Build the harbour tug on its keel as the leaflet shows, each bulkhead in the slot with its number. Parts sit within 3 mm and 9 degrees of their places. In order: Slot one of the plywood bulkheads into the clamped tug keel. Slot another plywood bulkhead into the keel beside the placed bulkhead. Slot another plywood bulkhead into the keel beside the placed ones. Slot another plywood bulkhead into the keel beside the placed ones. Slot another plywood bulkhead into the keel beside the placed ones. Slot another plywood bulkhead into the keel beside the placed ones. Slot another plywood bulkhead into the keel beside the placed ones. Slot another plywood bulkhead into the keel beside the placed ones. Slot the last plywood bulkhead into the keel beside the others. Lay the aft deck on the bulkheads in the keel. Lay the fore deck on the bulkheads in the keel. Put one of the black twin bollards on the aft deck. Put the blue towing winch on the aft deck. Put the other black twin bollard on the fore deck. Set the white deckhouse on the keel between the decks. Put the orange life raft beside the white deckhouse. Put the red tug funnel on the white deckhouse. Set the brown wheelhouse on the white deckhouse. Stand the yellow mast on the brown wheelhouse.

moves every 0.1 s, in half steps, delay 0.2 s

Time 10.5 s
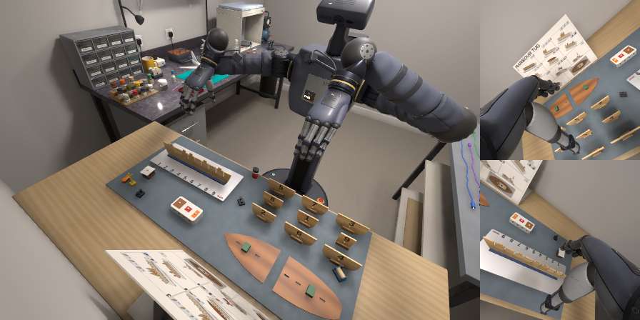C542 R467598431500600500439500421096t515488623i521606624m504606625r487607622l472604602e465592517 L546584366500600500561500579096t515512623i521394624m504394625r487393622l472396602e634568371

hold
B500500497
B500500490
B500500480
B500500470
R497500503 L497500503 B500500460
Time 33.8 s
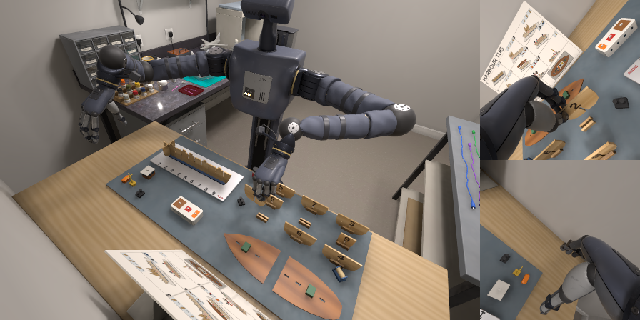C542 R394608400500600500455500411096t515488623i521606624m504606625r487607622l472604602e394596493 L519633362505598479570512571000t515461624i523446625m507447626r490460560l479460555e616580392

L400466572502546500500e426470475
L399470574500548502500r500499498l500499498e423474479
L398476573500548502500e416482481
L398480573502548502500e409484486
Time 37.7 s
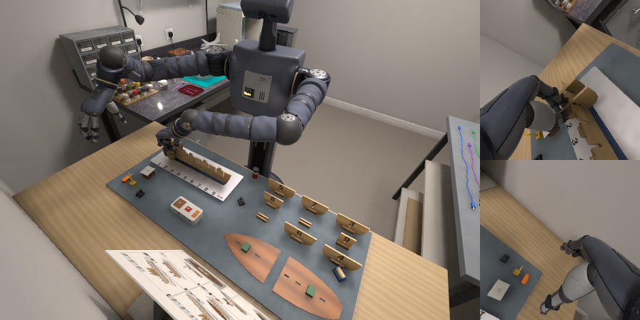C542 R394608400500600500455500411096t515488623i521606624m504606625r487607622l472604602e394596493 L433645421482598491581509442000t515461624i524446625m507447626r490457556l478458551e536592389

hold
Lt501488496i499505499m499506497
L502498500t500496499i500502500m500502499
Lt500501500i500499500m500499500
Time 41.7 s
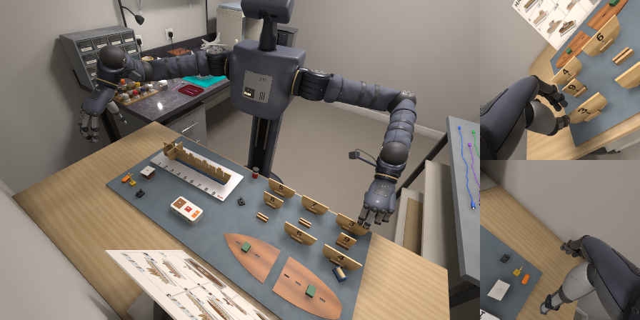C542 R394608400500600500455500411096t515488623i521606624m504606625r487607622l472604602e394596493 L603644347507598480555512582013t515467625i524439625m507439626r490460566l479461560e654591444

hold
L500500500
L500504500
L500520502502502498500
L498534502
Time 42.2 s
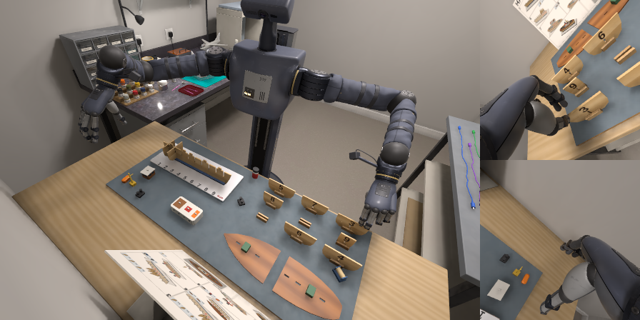C542 R394608400500600500455500411096t515488623i521606624m504606625r487607622l472604602e394596493 L603644347508598480555512582013t515467625i524439625m507439626r490460566l479461560e654591444

L498532500
L500520500
hold
hold
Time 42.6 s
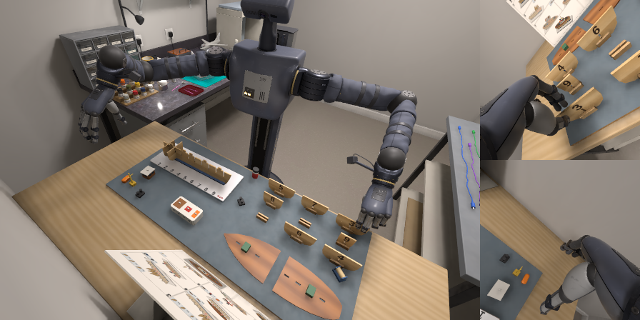C542 R394608400500600500455500411096t515488623i521606624m504606625r487607622l472604602e394596493 L603650347508598481556511582013t515467625i524439625m507439626r490460566l479461560e654590442

hold
hold
Lt500495500i500504500m499505500
L500500500t500494500i500505500m499506500
Lt499494500i500505500m500506500
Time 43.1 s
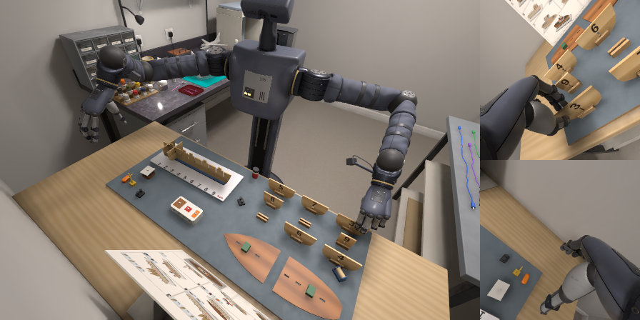C542 R394608400500600500455500411096t515488623i521606624m504606625r487607622l472604602e394596493 L603651347508598481556511582013t515467625i524439625m507439626r490460566l479461560e654590442

Lt499494500i500506500m500506500
L500496500t500494499i500505500m500505499
L500480500t500496498i500501499m500503498
L498460502500502500500t501490496i499503498m499504497r500500498l500500499
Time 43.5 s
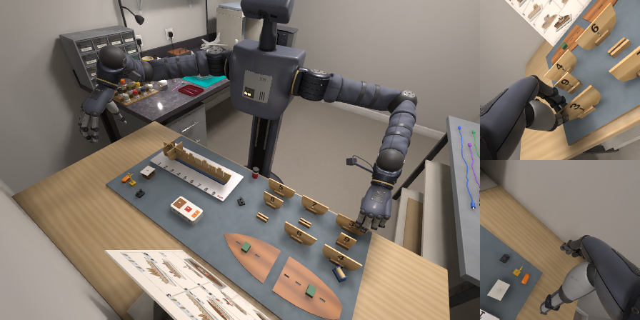C542 R394608400500600500455500411096t515488623i521606624m504606625r487607622l472604602e394596493 L603651347508598481556511582001t515462625i524445626m507446627r490460566l479461560e654590442

L482434508500506500500t502485494i498505497m499506496r500500497l501500497
L459416519500510500500t502483494i498507497m499507496e500510502
L429418533500518500500t502485495r500500497
L404432542500526500500m500507497r500500497l501500497
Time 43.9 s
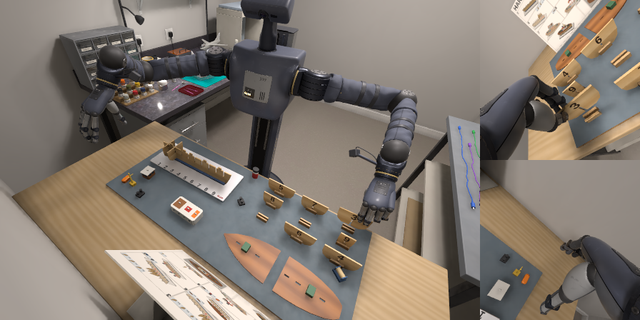C542 R394608400500600500455500411096t515488623i521606624m504606625r487607622l472604602e394596493 L600640348508598480559511580000t515460624i523445625m506446625r490460564l479461558e654590443

L391450547502530500500
L386460550502532500500t501485495r500500497
L384466552500532500500r500500497l500500498
L383470554500532500500
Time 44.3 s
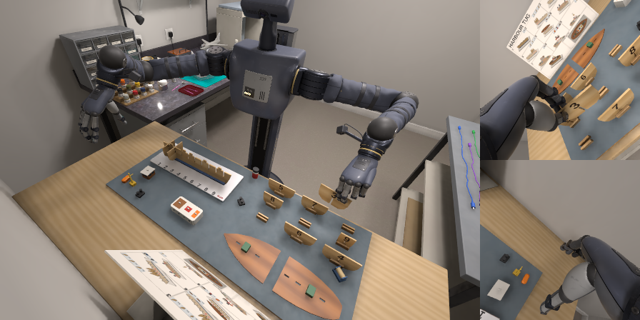C542 R394608400500600500455500411096t515488623i521606624m504606625r487607622l472604602e394596493 L579626357504598480573511567000t515460624i523445625m507446625r490460561l479461555e653590439

L381476553502532500500r500499497l500500498
L381480553502534500500
L382482551500534502500
L381486553500532502500r499499499l500499499
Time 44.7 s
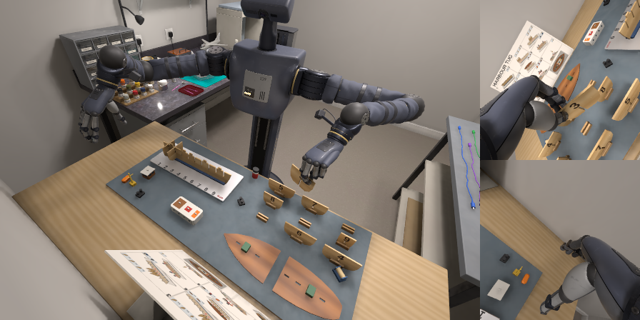C542 R394608400500600500455500411096t515488623i521606624m504606625r487607622l472604602e394596493 L553620369499598479587511548000t515460625i523445625m507446626r490459558l479461553e648586425

L379488555500532500500e425470414
L380490553500534500500e416464418
L382492551500534502500r500498499l500499499
L381494553502532502500
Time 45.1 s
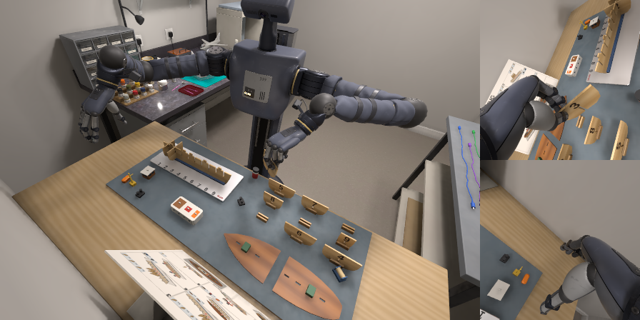C542 R394608400500600500455500411096t515488623i521606624m504606625r487607622l472604602e394596493 L527617380494598480596511524000t515460625i523445625m507446626r490459557l478460552e634581407

L381496553502532502500
L380500553500534502500
L380502553500534502500e379486454
L380506553500532500500e372486465
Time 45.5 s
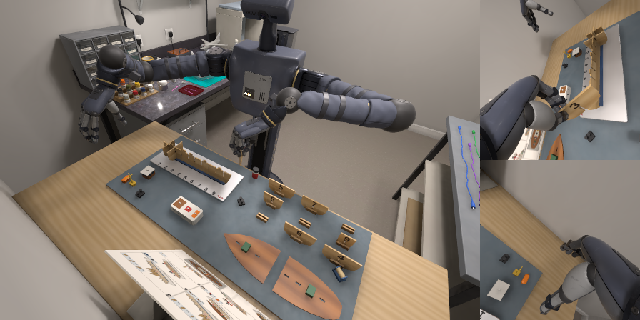C542 R394608400500600500455500411096t515488623i521606624m504606625r487607622l472604602e394596493 L500616391489598483599511500000t515460625i523445625m507446626r490457556l478459551e612575390

L381510553500532500500e372496476
L381512553500532502500e374506486
L382516551500532502500e374514496
L384522550500532502500e374524507
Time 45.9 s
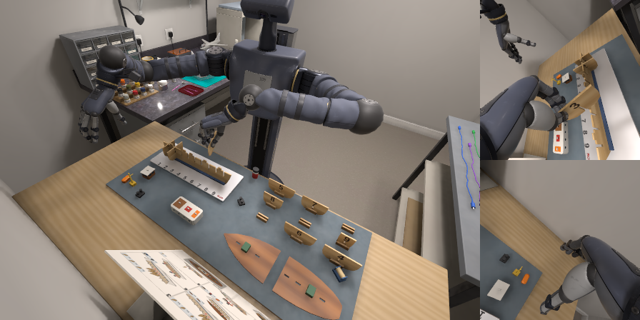C542 R394608400500600500455500411096t515488623i521606624m504606625r487607622l472604602e394596493 L474618403486598486596510475000t515460625i523445625m507446626r490457556l478459551e584573382

L389532547500530502500e382532515
L401538541500528502500e397540520
L430536527500520502500e431536517
L462530514500510502500e461528512
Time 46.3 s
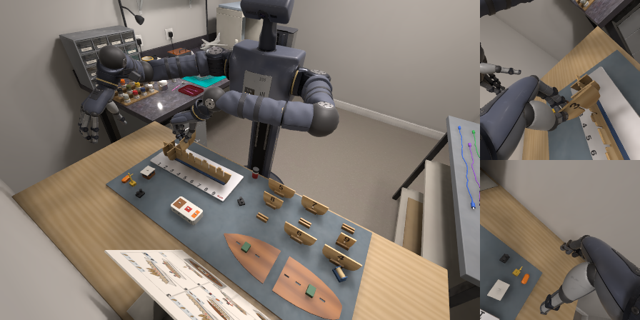C542 R394608400500600500455500411096t515488623i521606624m504606625r487607622l472604602e394596493 L449624414483598490588510453000t515460625i523445625m507446626r490457556l478459551e556577383

L485518503502504502500e485518505
hold
L500500498500500502500
hold
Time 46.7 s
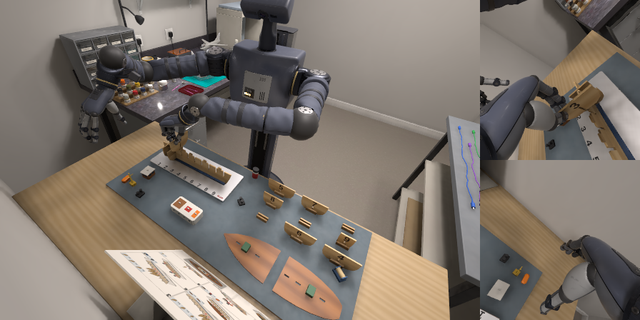C542 R394608400500600500455500411096t515488623i521606624m504606625r487607622l472604602e394596493 L441629417482598492584511447000t515460625i523445625m507446626r490457556l478459551e545583386

hold
L500506498497502495500
L500512498496506491500
L500520500
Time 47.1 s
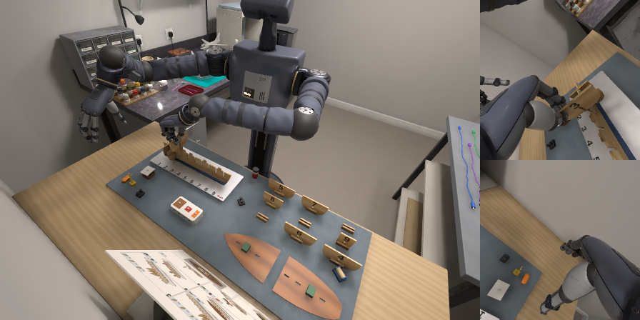C542 R394608400500600500455500411096t515488623i521606624m504606625r487607622l472604602e394596493 L441629417482598491584511447000t515460625i523445625m507446626r490457556l478459551e545583385

L500526500
L500528498
L500528498
L502528500
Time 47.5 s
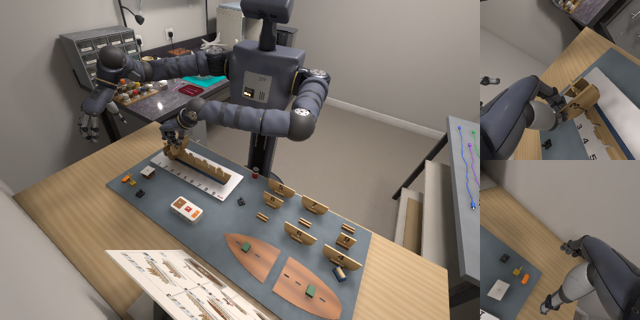C542 R394608400500600500455500411096t515488623i521606624m504606625r487607622l472604602e394596493 L441634417485598490583507444000t515460625i523445625m507446626r490457556l478459551e543585386

L502528500
L500532500
L500536500e498516502
L502530502e498510502
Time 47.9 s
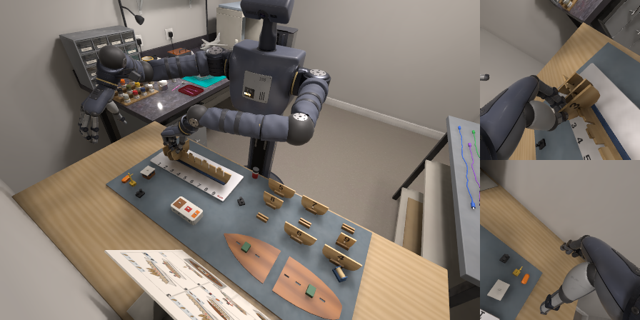C542 R394608400500600500455500411096t515488623i521606624m504606625r487607622l472604602e394596493 L441641416485598490583507444000t515460625i523445625m507446626r490457556l478459551e543590386

L502518500e500502500
Le500504500
hold
hold
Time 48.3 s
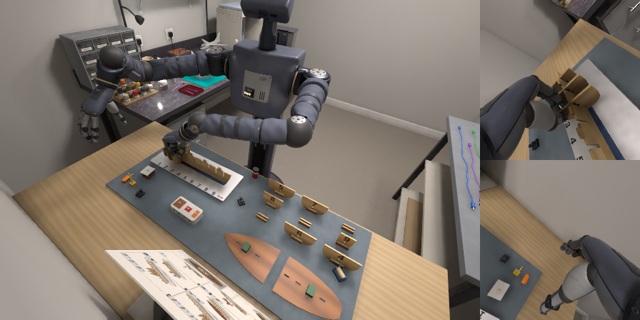C542 R394608400500600500455500411096t515488623i521606624m504606625r487607622l472604602e394596493 L441646417485598490583507444000t515460625i523445625m507446626r490457556l478459551e543591386

hold
Lt501493497i500503499m499504498
Lt500501500i500501500m500501500
L500498500t500502500i500498500m500498500
Lt500502500i500497500m500497500
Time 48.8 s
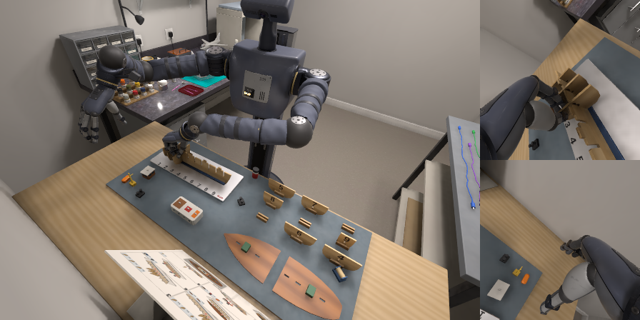C542 R394608400500600500455500411096t515488623i521606624m504606625r487607622l472604602e394596493 L441646417485598490583507444000t515460625i523445625m507446626r490457556l478459551e543591386

Lt500503500i500496500m500496500
L500496502m500496500
L500480502t500503500i500499500r500501502l500501502
L505462497r500500504l501502505
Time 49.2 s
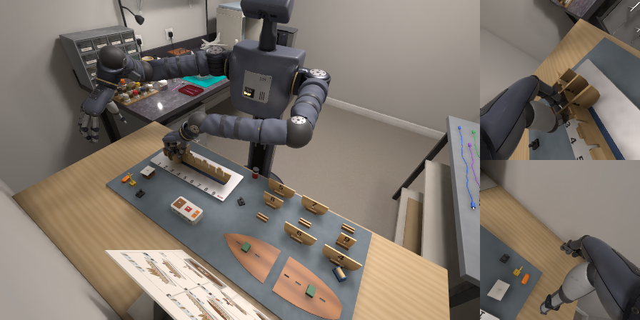C542 R394608400500600500455500411096t515488623i521606624m504606625r487607622l472604602e394596493 L441645416485598490583507444005t515463625i524442625m506443626r490457556l478459551e543591386

L534454475500490500500r500501504l500501504
L568456454500478500500m500501500r500503504e576460474
L592466437500472500500r500503504l500500502e605458472
L604482427502468500500r500502504e618474477
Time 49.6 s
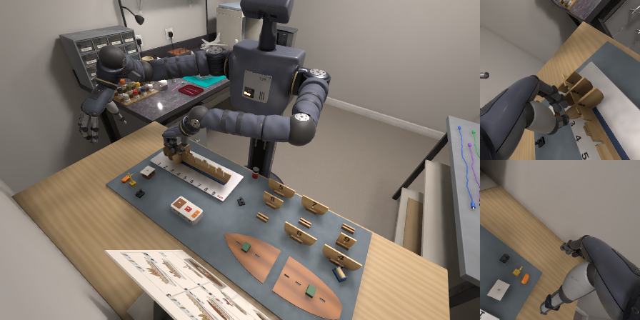C542 R394608400500600500455500411096t515488623i521606624m504606625r487607622l472604602e394596493 L446638413485598489586507449010t515466625i524441625m507440626r490458560l478460555e552585383

L609492424502466500500r500500502e622486486
L609496424500466500500r500500502l501500502e622488496
L609500426500466500500r500500502e620496506
L609500424500464500500e615500516
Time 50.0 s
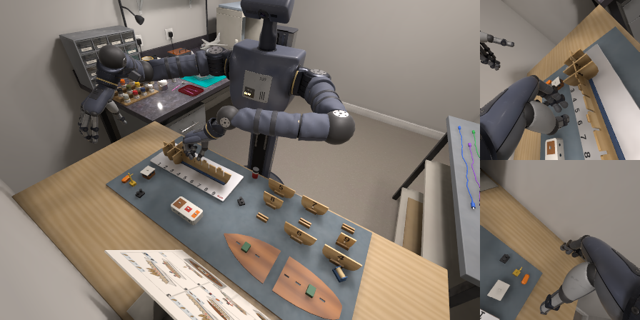C542 R394608400500600500455500411096t515488623i521606624m504606625r487607622l472604602e394596493 L469634398487598486595508471009t515466625i524441625m507441626r490460564l478460557e578581381

L609504424500464500500l500500502e614504523
L609504424500466500500r500499501e610508531
L607504424500466500500e604506538
L607508424500466500500e591504543
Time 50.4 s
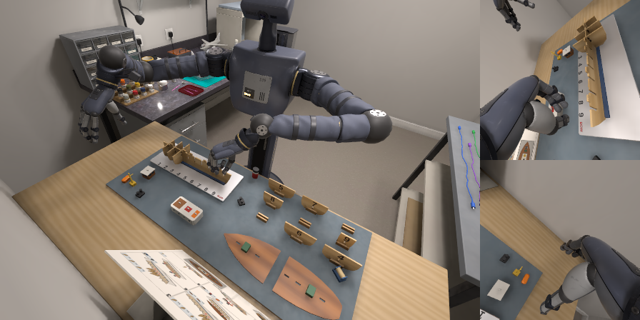C542 R394608400500600500455500411096t515488623i521606624m504606625r487607622l472604602e394596493 L490634383490598483599509494009t515466625i524441625m507441626r490460566l479461558e598581384

L607508424500466500500
L607506424500466500500
L609508424498466500500
L609510424498466500500
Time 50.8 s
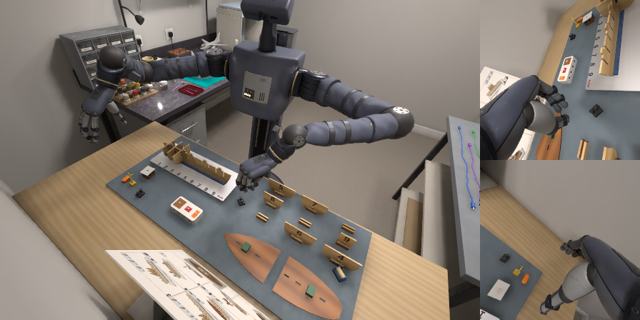C542 R394608400500600500455500411096t515488623i521606624m504606625r487607622l472604602e394597492 L514635367494598482598510520009t515466625i524441625m507441626r490460566l478461560e619583394

L607510424500464500500e550504544
L605510423500464500500e542500540
L607512424498466500500
L609514424498466500500
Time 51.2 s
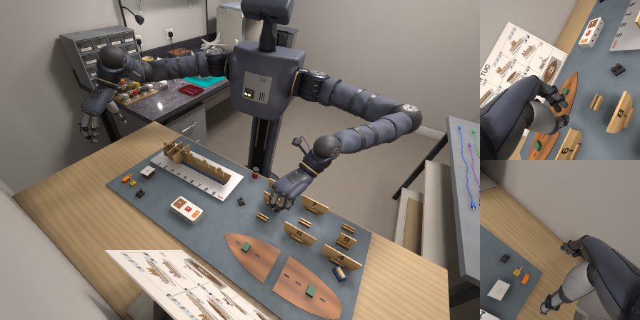C542 R394608400500600500455500411096t515488623i521606624m504606625r487607622l472604602e394596493 L541638348499598480587511548009t515466625i524441625m507441626r490460566l478461560e634585406

L607514424498466500500
L605514425498466500500
L602516427498466500500
L595516433498470500500
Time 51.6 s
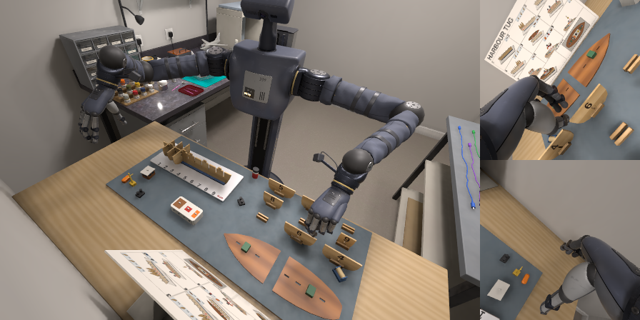C542 R394608400500600500455500411096t515488623i521606624m504606625r487607622l472604602e394596493 L562640334503598480574511566009t515466625i524441625m507441626r490460566l478461560e639587411

L570514452500478500500
L541510470500486500500
L518506485
L505500495498498500500
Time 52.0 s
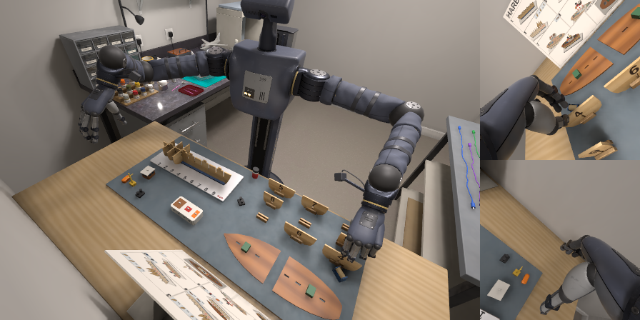C542 R394608400500600500455500411096t515488623i521606624m504606625r487607622l472604602e394596493 L582644321507598481558512580009t515466625i524441625m507441626r490460566l478461560e640588413

L500498500
hold
hold
hold
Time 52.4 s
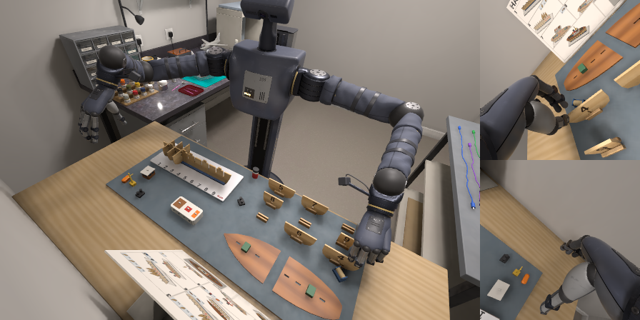C542 R394608400500600500455500411096t515488623i521606624m504606625r487607622l472604602e394596493 L585644319508598480556512582009t515466625i524441625m507441626r490460566l478461560e640588413

L498500502
hold
L500500502
hold
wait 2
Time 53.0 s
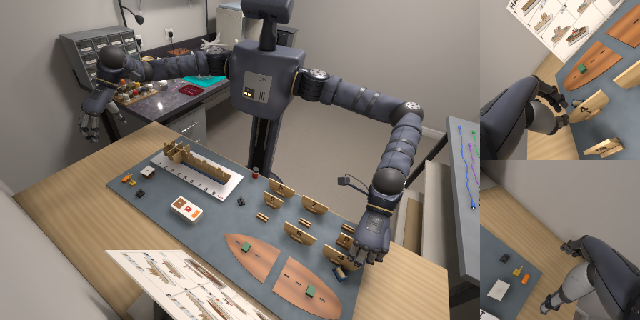C542 R394608400500600500455500411096t515488623i521606624m504606625r487607622l472604602e394596493 L584645319508598480556512582009t515466625i524441625m507441626r490460566l478461560e640588413

L500518500t500502500i500498500m500498500
L498536500
L498534500500502498500
L500520500
L502508500500500500500
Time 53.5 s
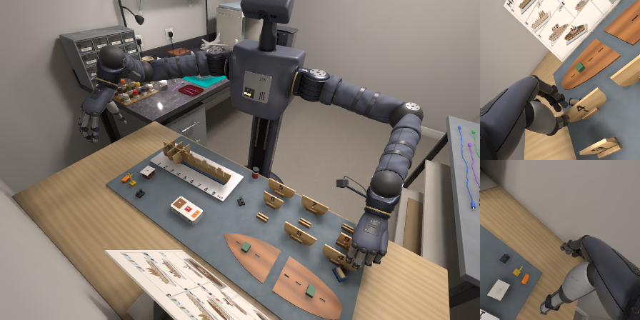C542 R394608400500600500455500411096t515488623i521606624m504606625r487607622l472604602e394596493 L584648319508598480556512582012t515467625i524440625m507440626r490460566l478461560e639588412

hold
hold
hold
Lt500494500i500505500m500506500
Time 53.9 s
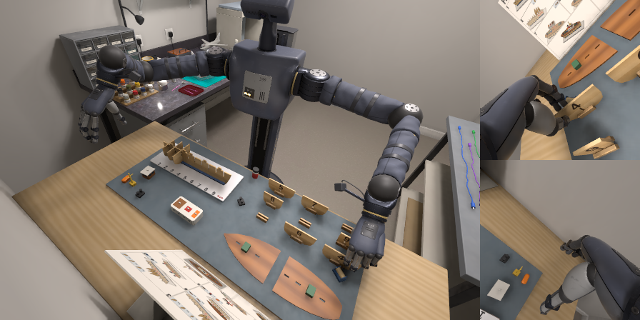C542 R394608400500600500455500411096t515488623i521606624m504606625r487607622l472604602e394596493 L584651319508598480557512582013t515468625i524439625m507439626r490460566l478461560e639589412

hold
Lt500494500i500505500m500506500
Lt500494500i500506500m500506499
L500490500t500496500i500505500
L500470500t500497499i500502500m500503499
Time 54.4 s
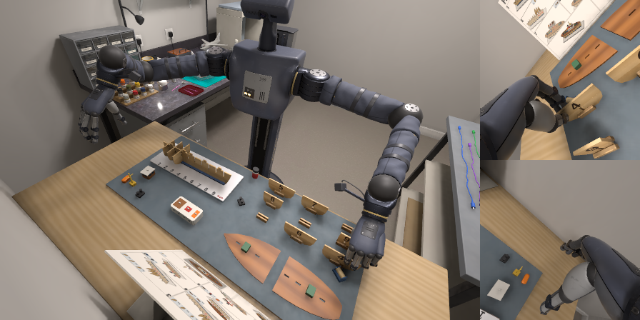C542 R394608400500600500455500411096t515488623i521606624m504606625r487607622l472604602e394596493 L584651319508598480557512582002t515462625i524444626m507445626r490460566l478461560e639589412

L490444508500502500500t501491497i499502499m499504498r500500499l500500499
L473420521500508500500t502485494i498504497m499506496r500500497l501500497
L449414538500516500500t502483494i498506497m499507496
Re500502500 L424424555500526500500i498507497r500500497e500484500
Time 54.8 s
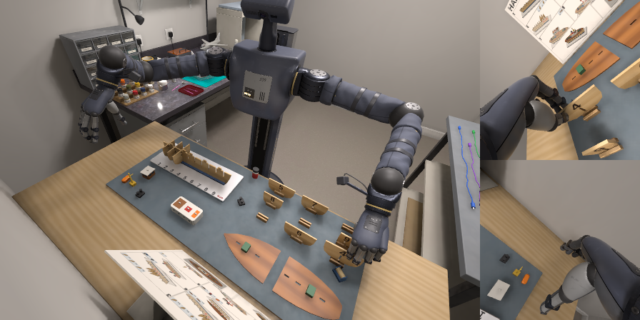C542 R394608400500600500455500411096t515488623i521606624m504606625r487607622l472604602e394596493 L583642320508598480558512581000t515462625i524446626m507447626r490460566l478460559e640588413

L407442567502532500500i499508497m499509496r500500497l501500498e492486492
L398456571502534500500l500500498e487490485
L395466575500534500500r500500497l500500498e482490480
L393470574500536500500m499508496r500500497l500500498
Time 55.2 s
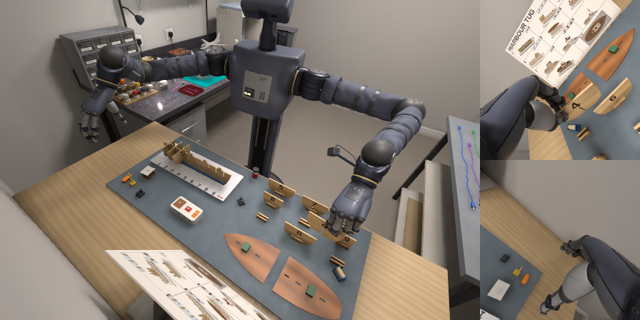C542 R394608400500600500455500411096t515488623i521606624m504606625r487607622l472604602e394596493 L565627332504598479573512568000t515460625i524446625m506447626r490460562l479460556e640585413

L393478576502536500500
L393482576502536500500r500499497l500499498
L393484576500536500500e458484460
L393488576500536500500e448482456
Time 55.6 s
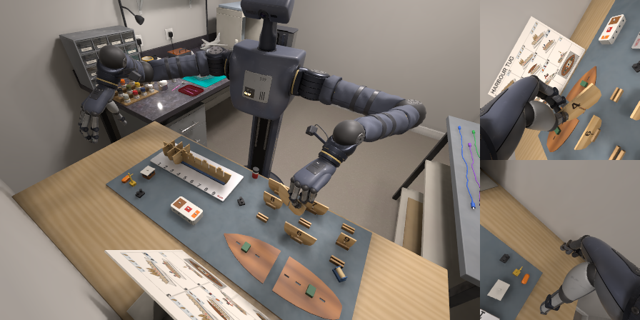C542 R394608400500600500455500411096t515488623i521606624m504606625r487607622l472604602e394596492 L542621348498598479588511546000t515460625i524446625m506447626r490460559l479460554e635583407

L393488576502534502500r499499498l500499498e439484453
L393492576502534502500e434482455
L393494576500536500500
L393496576500536500500t501485494r500498499
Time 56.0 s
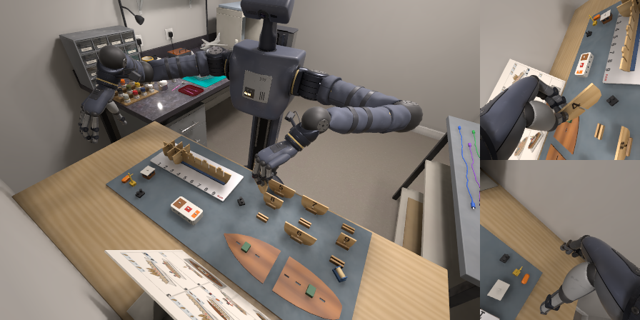C542 R394608400500600500455500411096t515488623i521606624m504606625r487607622l472604602e394596493 L518619365493598480597511522000t515460625i524446625m506447626r490459557l478459552e624580397

L393500576502536500500
L393504576502536502500e400490463
L393506576500536502500
L393508576500536502500
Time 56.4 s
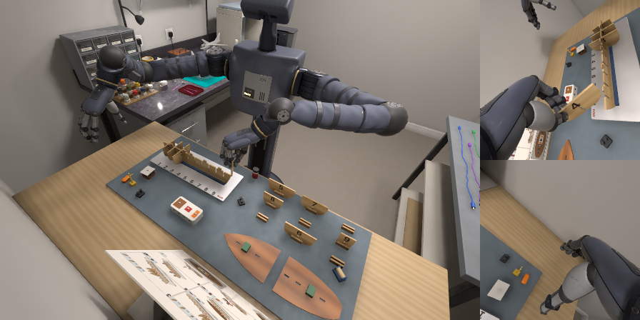C542 R394608400500600500455500411096t515488623i521606624m504606625r487607622l472604602e394596492 L494618381488598483599511494000t515461624i524446625m506447626r490457556l478459551e605577387

L393512576502536502500
L393516576500534502500e381510492
L398522573500534500500e383512500
L403530568500532500500e390522508
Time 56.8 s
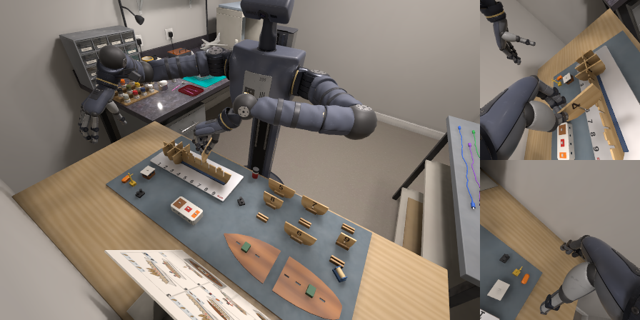C542 R394608400500600500455500411096t515488623i521606624m504606625r487607622l472604602e394596492 L467621400483598488593511465000t515461624i524446625m506447626r490457556l478459551e574577381

L422532554500526502500
L449530536500516502500
L476520517500508502500
hold
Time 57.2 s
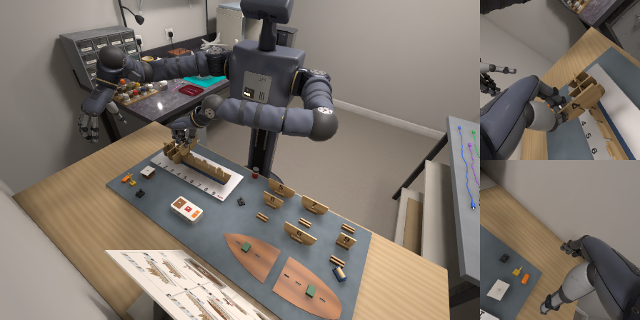C542 R394608400500600500455500411096t515488623i521606624m504606625r487607622l472604602e394596492 L450627411482598491585511448000t515461624i524446625m506447626r490457556l478459551e557581382

L500500500
hold
hold
L498506498501504496500
L499514496500508492500
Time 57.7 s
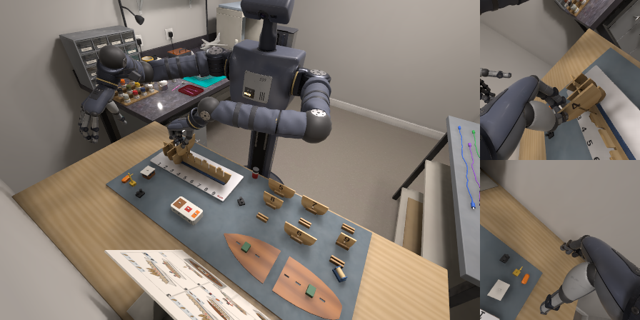C542 R394608400500600500455500411096t515488623i521606624m504606625r487607622l472604602e394596492 L448629412481598491584512447000t515461624i524446625m506447626r490457556l478459551e553583383

L498522498499506494500
L498526500
L500528500
L500528500
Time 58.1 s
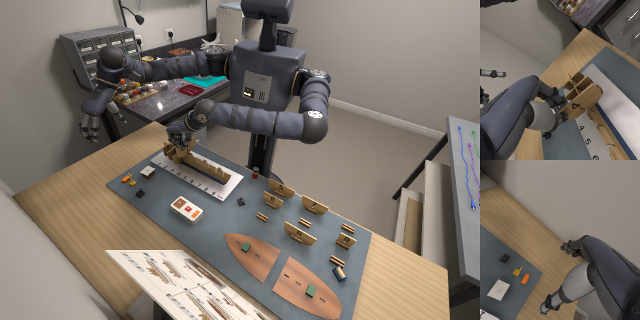C542 R394608400500600500455500411096t515488623i521606624m504606625r487607622l472604602e394596492 L448632412484598492582508444000t515461624i524446625m506447626r490457556l478459551e551585383

L500528500
L500528500e496508501
L502534500
L502536500
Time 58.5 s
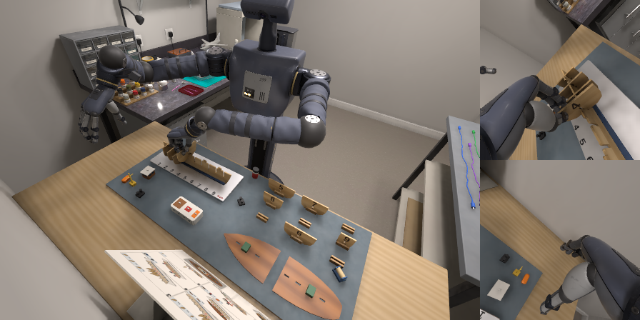C542 R394608400500600500455500411096t515488623i521606624m504606625r487607622l472604602e394596492 L448638412484598492582508443000t515461624i524446625m506447626r490457556l478459551e551589383

L502530500
L500518500
hold
hold
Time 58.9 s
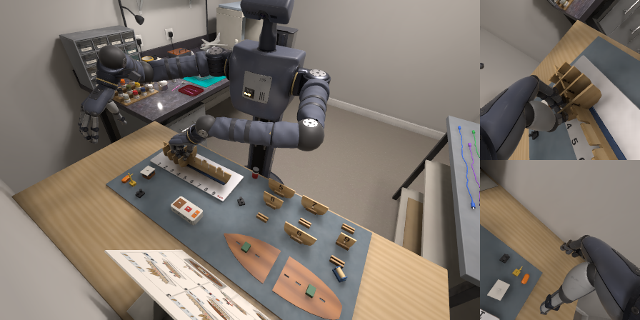C542 R394608400500600500455500411096t515488623i521606624m504606625r487607622l472604602e394596492 L448645412484598492582508443000t515461624i524446625m506447626r490457556l478459551e551592384

hold
Lt500492498i499504499m500504499
L502498500t501500500i500501500m500501500
Lt500502500i500498500m500499500
L500500498t500502500i500497500m500497500
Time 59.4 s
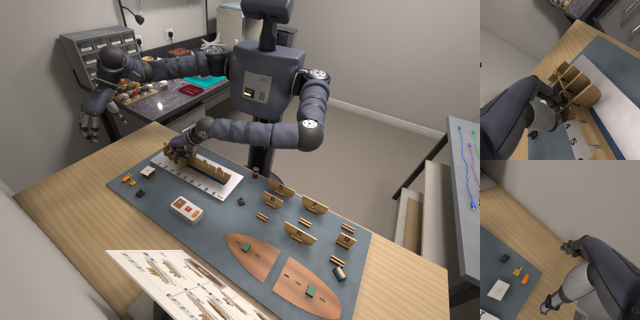C542 R394608400500600500455500411096t515488623i521606624m504606625r487607622l472604602e394596492 L448646412484598492582508443000t515462625i524446625m506447626r490457556l478459551e551592384

Lt500503499i500496499m500496499
L502498498t500505500i500495500m500493500r500501502l500501501
L502482500t500504500m500495500r500504503l501503503
L503464497500502500500t500502500r500501505l501502505
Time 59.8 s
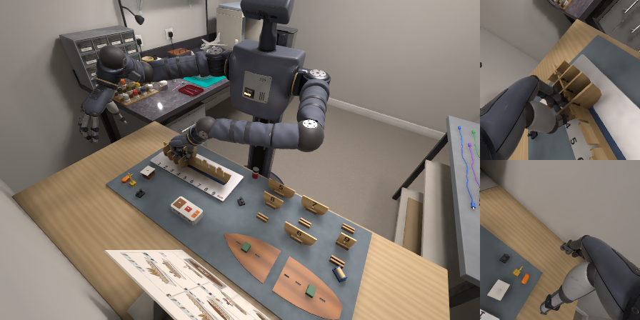C542 R394608400500600500455500411096t515488623i521606624m504606625r487607622l472604602e394597492 L448646412484598492582508443006t515464624i524443625m506444626r490457556l478459551e551592384

L509452477500512500500r500501504
L521450453500524500500m500500499r500500507l500500503
L543466426500542500500r500501505l500499503
L564484406502556500500l500500504e524520495
